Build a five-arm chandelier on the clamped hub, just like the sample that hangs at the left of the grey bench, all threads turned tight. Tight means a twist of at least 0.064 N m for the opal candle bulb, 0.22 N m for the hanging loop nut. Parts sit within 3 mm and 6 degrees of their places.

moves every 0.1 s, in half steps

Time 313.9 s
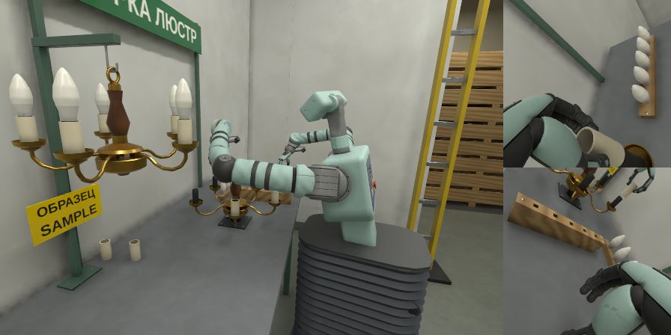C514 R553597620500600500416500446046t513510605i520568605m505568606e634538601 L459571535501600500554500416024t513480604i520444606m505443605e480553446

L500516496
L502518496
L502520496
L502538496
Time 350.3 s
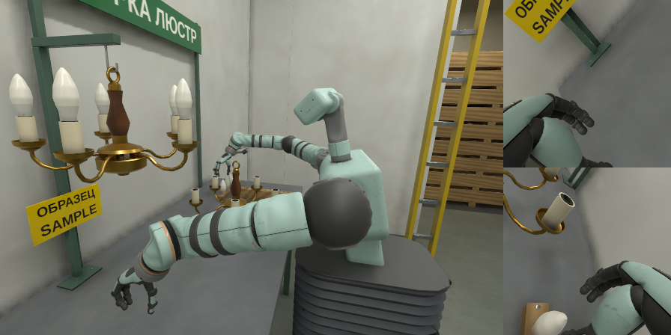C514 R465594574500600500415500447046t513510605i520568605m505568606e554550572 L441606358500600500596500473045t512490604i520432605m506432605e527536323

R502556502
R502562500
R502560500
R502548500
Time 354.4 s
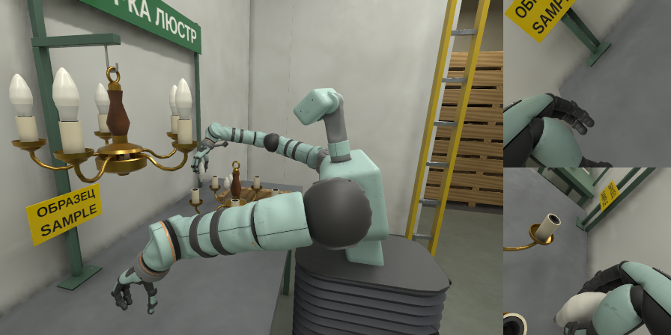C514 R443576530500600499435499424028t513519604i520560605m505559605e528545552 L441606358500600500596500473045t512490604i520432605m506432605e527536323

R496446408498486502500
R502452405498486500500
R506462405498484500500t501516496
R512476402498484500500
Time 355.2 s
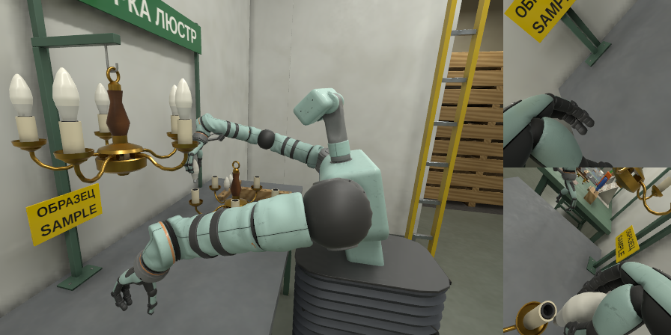C514 R445566490500600498452499412028t513519604i520560605m505559605e520540539 L441606357500600500596500473045t512490604i520432605m506432605e527536323

R509506475
R505502489498498500500
hold
hold
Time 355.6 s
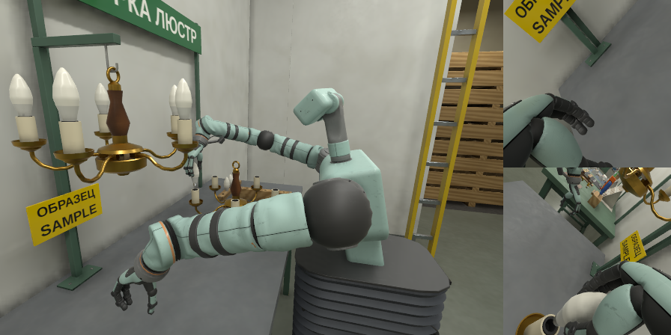C514 R445568486500600498454498411028t513519604i520560605m505559605e519541538 L441606358500600500596500473045t512490604i520432605m506432605e527536323

R504496502
hold
R504500502500500502500
R504506504502500502500
R504510504
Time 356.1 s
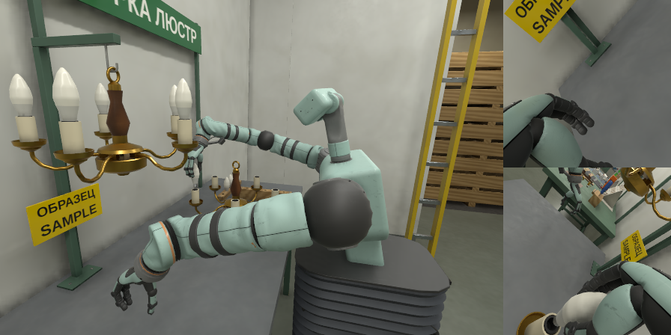C514 R446569486499600499454499411028t513519604i520560605m505559605e519541538 L441606358500600500596500473045t512490604i520432605m506432605e527536323

R502514502
R502518502
R504518502
R504510502
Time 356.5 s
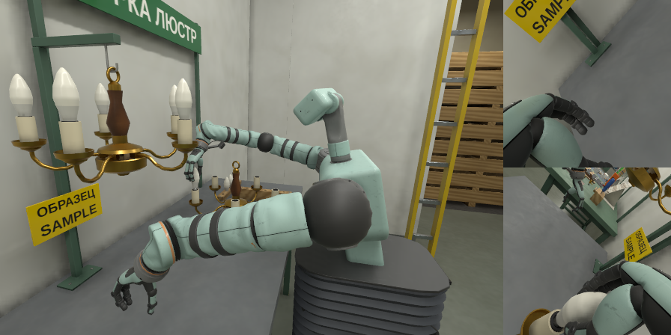C514 R445573487499600499454499411028t513519604i520560605m505559605e519543539 L441606358500600500596500473045t512490604i520432605m506432605e527536323

hold
hold
R504498502500510500500
R504496502500520500500e505488506
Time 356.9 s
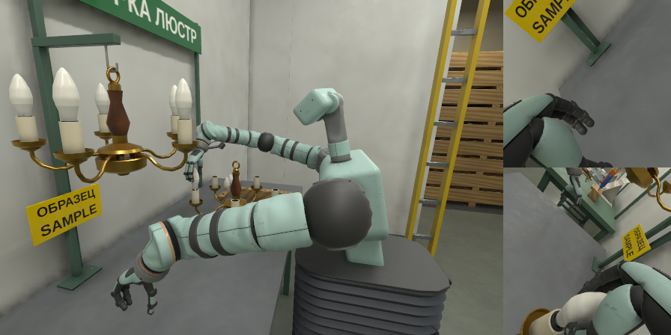C514 R445573487500600499449499414028t512519604i520560605m505560605e520543540 L441606357500600500596500473045t512490604i520432605m506432605e527536323

R504496500500526500500
R504496500502530500500
R504496500502534500500
R504496500500540500500
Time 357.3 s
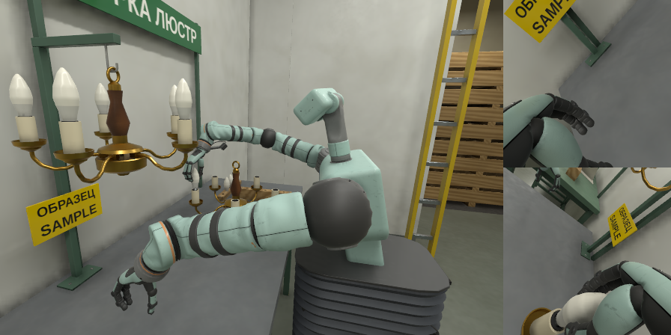C514 R445573486500600500430500429028t512519604i520560605m505560605e522539542 L441606358500600500596500473045t512490604i520432605m506432605e527536323

R502496502500562500500
R504496502500582500500e517436486 Le498506498
R504496500500592500500
R504496500500594500500
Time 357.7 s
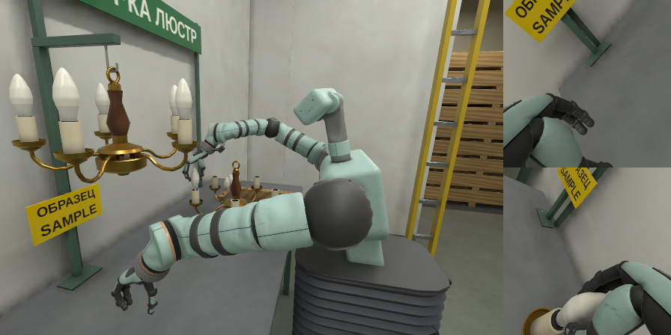C514 R446573486501600500402501483028t512519604i520560605m505560605e526526540 L441606357500600500596500473045t512490604i520432605m506432605e527536323

R502496500500596500500
R502496500500596500500
R504496500502594502500
R504496502502596502500
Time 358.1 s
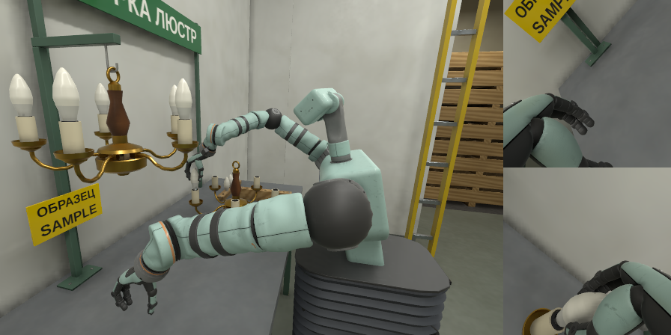C514 R446573486500600500415500552028t512519604i520560605m505559605e524515524 L441606357500600500596500473045t512490604i520432605m506432605e527536323

R502496502502596500500
R502496500502596500500t501512498i500494499m500495499
R504496500502596500500t500504500i500498500m500498500
R504496500500588500500t500499500i500501500m500501500e467560415
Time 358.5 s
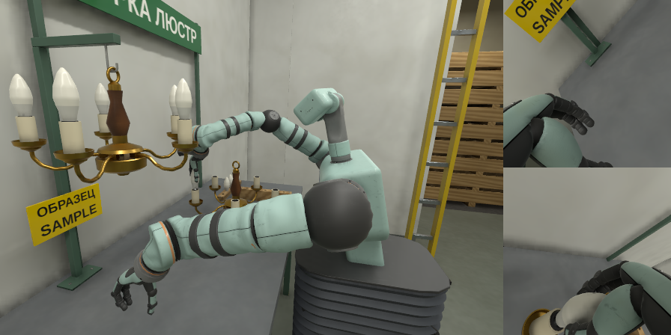C514 R445573487500600500471500596029t512518605i520560605m505560606e520517502 L441606357500600500596500473045t512490604i520432605m506432605e527536323

R504496498500552500500i499502500m500501500
R504498500500510498500t501499500i500502500m500502500
R506498501500464498500t501498500i500503500m500502500e502492538
R506498501500426500500t501495500i500505500m500505500
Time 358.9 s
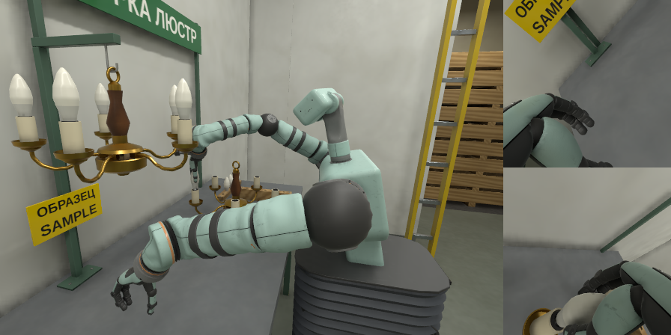C514 R445573486500600500466500594034t512516605i520563605m505563606e518520500 L441606357500600501596500473045t512490604i520432605m506432605e527536323

R504496502500410500500i500503500
R504496502500406500500i500502500
R502498502498406500500t500499500
R502498500498406500500m500500499
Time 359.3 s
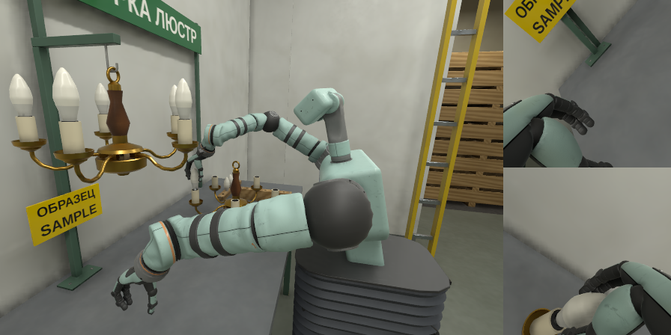C514 R445573486500600501413500549041t512512605i520566605m505567606e522518522 L441606358500600501596500473045t512490604i520432605m506432605e527536323

R502498502498406500500
R504498504500406500500
R504498504500406498500
R502498502498406498500
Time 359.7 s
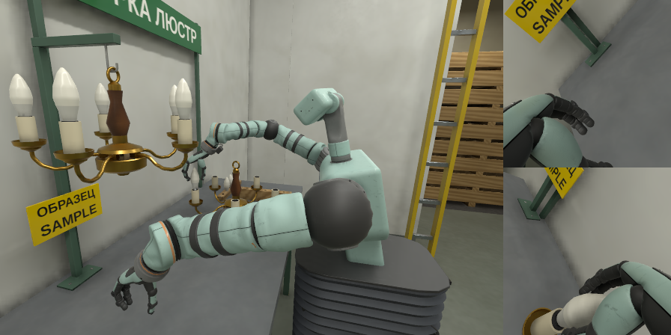C514 R446573486500600501402501480041t512512605i520566605m505566605e524529539 L441605358500600500596500473045t512490604i520432605m506432605e527536323

R500500502498406500500
R500500504498408500500t500503500i500497500m500498500
R502500504498408498500t500505500i500495500m500496500
R502498502498412498500t500506500i500495500m500496500
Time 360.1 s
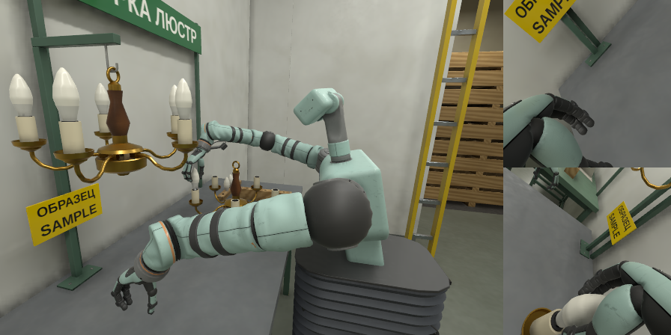C514 R445573487500600501438501422035t513515605i520562605m505564605e521542542 L441606358500600500596500473045t512490604i520432605m506432605e527536323

R502498502498446500500t500505500i500495500m500496500
R504500500498488500500t500501500m500496500
R504498502500536500500t500503499i500498500m500499500
R504496502500574500500t501511498i499496499m500497499e525458524
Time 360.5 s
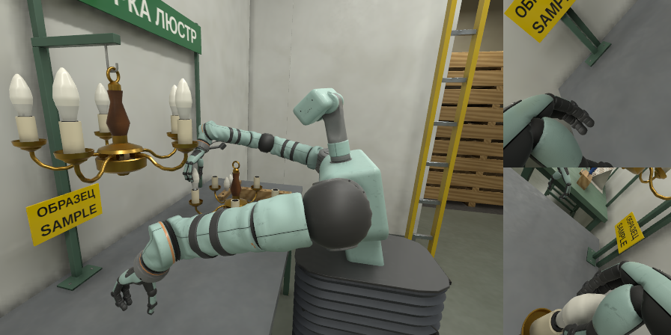C514 R445573486500600501434501425031t512517605i520560606m505561605e520544541 L441606358500600500596500473045t512490604i520432605m506432605e527536323

R504496502500592500500t502518495i499493498m500494498
R504496502500594500500t502519495i499492498m500493498
R502496500500592500500t502519495i499490498m500491498
R502496500500592500500
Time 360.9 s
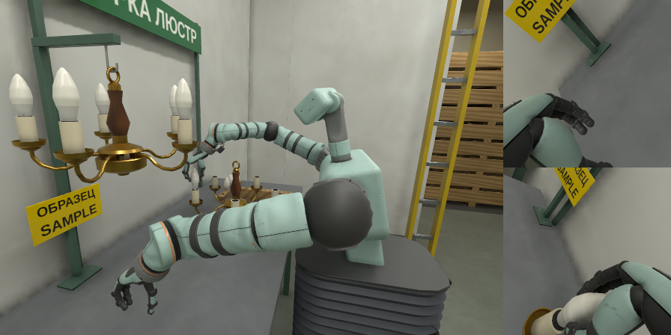C514 R445574486501600500401501485028t512519604i520559605m506560605e524530541 L441606357500600500596500473045t512490604i520432605m506432605e527536323

R502496500500594502500
R504496500500594502500
R504494502502594500500
R504496500502594500500t502517496
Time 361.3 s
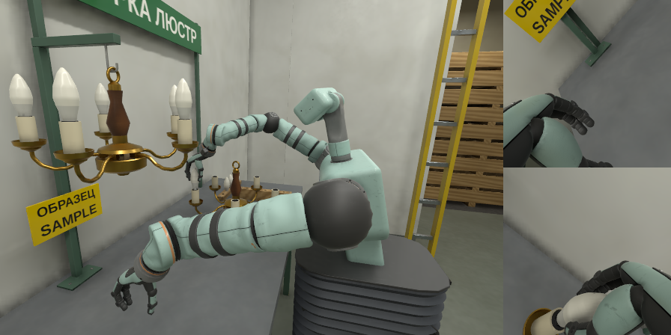C514 R445573486500600500415501553028t513519604i520559605m506560605e522520526 L441606357500600500596500473045t512490604i520432605m506432605e527536323

R504496500502594500500t502516496m499492497
R504496502502594500500t501512497i499493498m499494498
R504496502502594500500t500504499i500498499m500498499
R504496500500586500500t499500500i500501500m501501500
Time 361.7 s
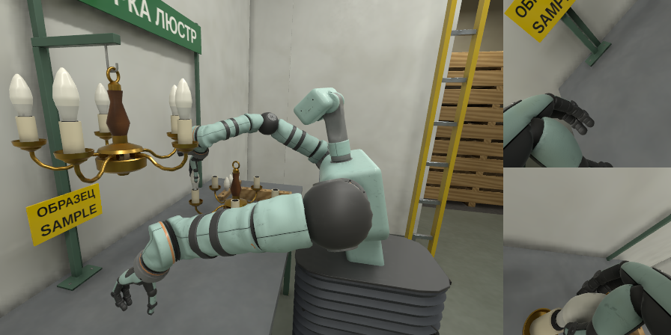C514 R445573487500600500471500596029t513518604i521560605m505560605e518519504 L441606357500600500596500473045t512490604i520432605m506432605e527536323

R504496498500552500500t500499500i500502500m501502500
Rt500499500i500502500m500502500
Rt500498500i500502500m500502500
R506496501t500495500i500505500m500505500
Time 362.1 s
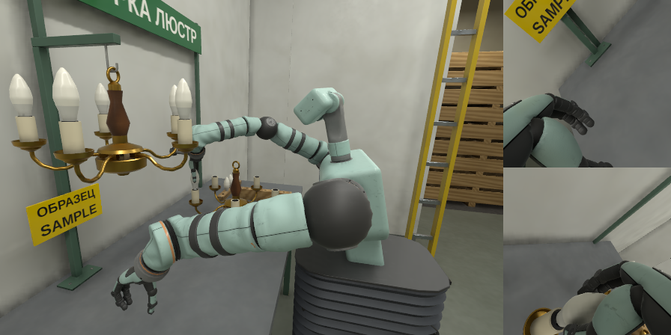C514 R445573486500600500486500599034t512516604i521563605m506563605e516523497 L441605358500600500596500473045t512490604i520432605m506432605e527536323

R506496501500500500500i499504500m500504500
R504498502500496500500m500502500
R502498502500466500500
R502498504500428500500
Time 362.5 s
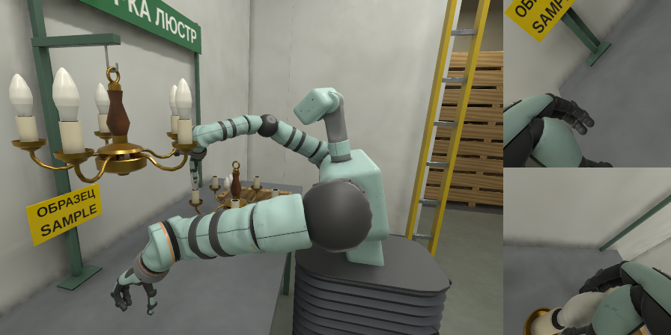C514 R445573486500600500468500595041t512513604i520566605m506567605e517521500 L441606357501600501596500473045t512490604i520432605m506432605e527536323

R504496504500410500500e520474590
R504496502498408500500
R504496502498406500500
R502496502498406500500
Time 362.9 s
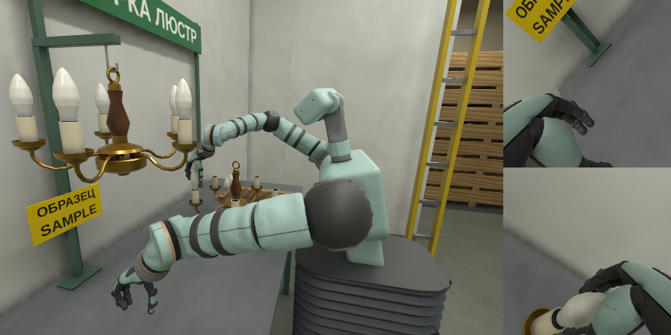C514 R446573486500600501414500551041t512512604i520566605m506566605e522518521 L441605358500600501596500473045t512490604i520432605m506432605e527536323

R502498502498406500500
R502498502498406500500
R502498504498406500500
R502498504498406500500e503558550
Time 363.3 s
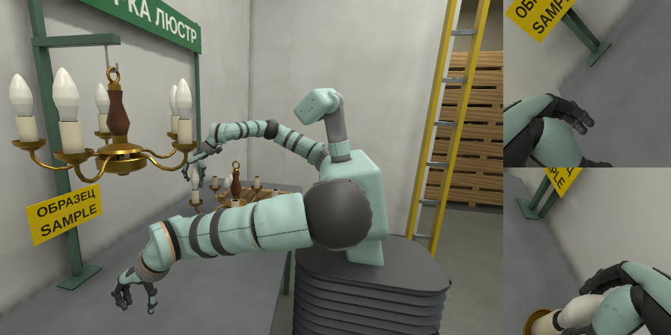C514 R446573486500600501402501482041t512512604i520566605m506566605e524528539 L441606358500600500596500473045t512490604i520432605m506432605e527536323

R502498504498408500500
R502498504498408500500t500503500i500498500m500498500
R500500504498406500500t500506500i500495500m500495500
R500500502498410500500
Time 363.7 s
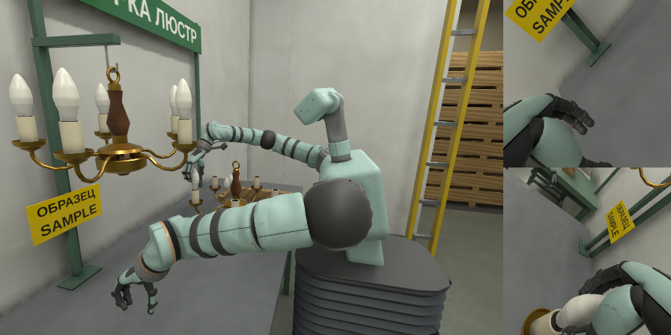C514 R445573487500600501437500423035t512516604i520563605m506563605e522541542 L441606358500600500596500473045t512490604i520432605m506432605e527536323

R502500500498442500500t500505500i500495500m500495500
R504498500500482500500t501500500i500499500m499500500
R504496502500532498500t500505499i500498499m500499499
R504496502500574500500t501513498i499495499m500496499
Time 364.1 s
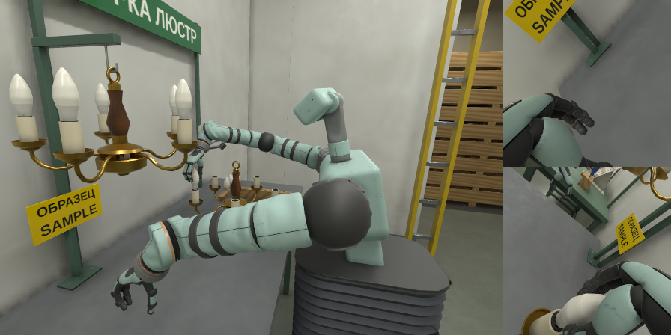C514 R445573486500600500435501424031t512517604i520560605m505561605e520543541 L441606358500600500596500473045t512490604i520432605m506432605e527536323

R504498502500590500500t502519495i499492498m500492497
R504496500500592500500
R504496500500592500500t502518495i499490498m499490497e509434475 Le494506501
R502496500500594502500
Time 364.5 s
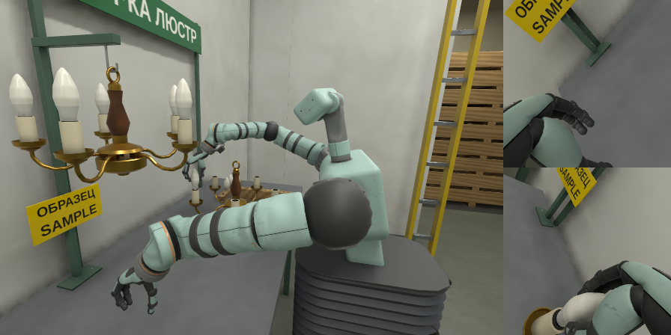C514 R446574486501600500401501484028t513520604i520560605m505560604e525530541 L441606358500600500596500473045t512490604i520432605m506432605e527536323

R502496500500594502500m500491498
R504496500500594500500
R502496502500594500500
R502496502502594500500
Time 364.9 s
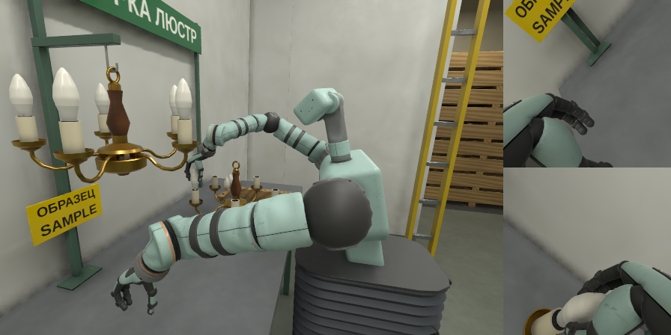C514 R445574486500600499415501552028t513519604i520560605m505560605e523519527 L441606357500600500596500473045t512490604i520432605m506432605e527536323

R504496500502594500500
R504496500502594500500t501514497i499492499m500493498
R504496502502594500500t500505499i500497499m500497499
R504496500502588500500t500499500i500501500m500501500
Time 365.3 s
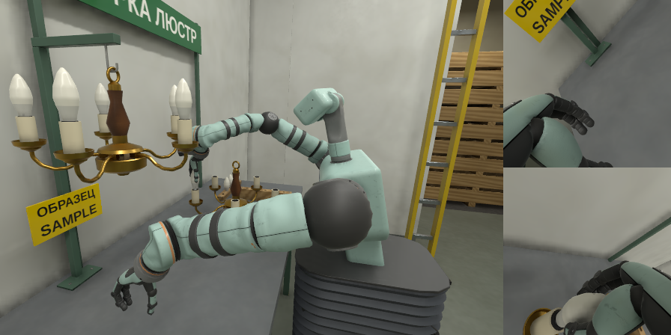C514 R445574487500600499470501595029t513518604i520560605m506560605e519519505 L441606357500600500596500473045t512490604i520432605m506432605e527536323

R504496498502556500500t500499500
R506496499502516500500t500499500i500502500m500502500
R506498503500468500500t500498500i500502500m500502500
R504498504500428500500t500496500i500504500m500504500
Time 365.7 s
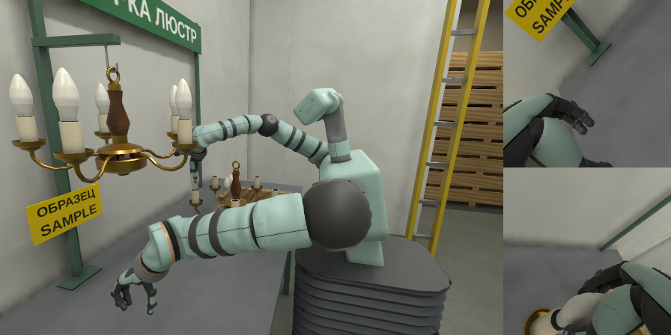C514 R445574486500600500468500595034t512516604i520563605m506563605e518520500 L441606357500600501596500473045t512490604i520432605m506432605e527536323

R504496502500410500500m500503500e519474586
R504496502500406500500
R502496500500406500500
R502498500498406498500
